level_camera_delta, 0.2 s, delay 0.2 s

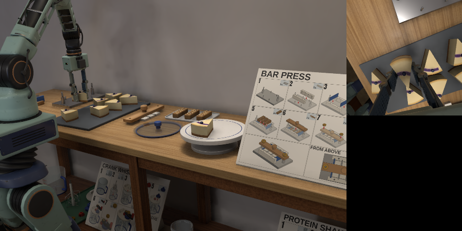R -448 451 1873, 1 100 0, 67 0 75, 40. Base. Camera 538, -2 29 96, 100 8 0

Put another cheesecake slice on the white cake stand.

R540427463500500500499 B500500500
